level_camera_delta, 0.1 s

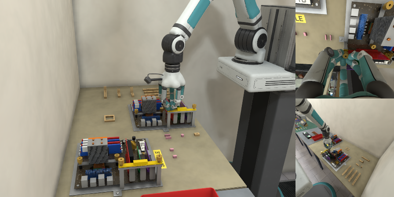R 100 426 970, 1 100 -1, 66 0 75, 9, tips 0 -17 147, 15 8 143, 1 12 144, -8 3 145, -10 -9 145. Base. Camera 1332, 0 38 93, 100 -1 0

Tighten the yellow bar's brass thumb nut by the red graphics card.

R499500500500500500499t500499500i500499500m503499500r504501499l497501500 B500500500
